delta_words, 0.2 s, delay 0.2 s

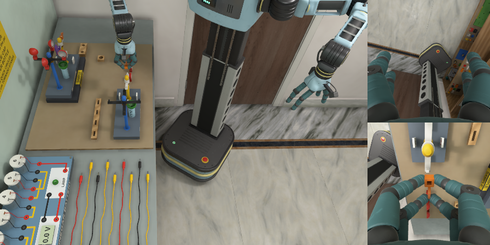R -174 933 1033, -1 100 8, -100 0 -8, 8, tips 18 -11 130, 19 13 130, -19 8 131, -19 -7 131. L 530 815 765, 0 100 0, -95 0 -33, 112, tips 19 66 131, 19 -66 131, -19 -66 131, -19 66 131. Base. Camera 1139, 7 79 61, 100 -8 0

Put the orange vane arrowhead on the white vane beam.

R right 1 down 8 tipleft 1 close 8t500513494i500480490m500478488r500520488 L right 0 tipaway 0
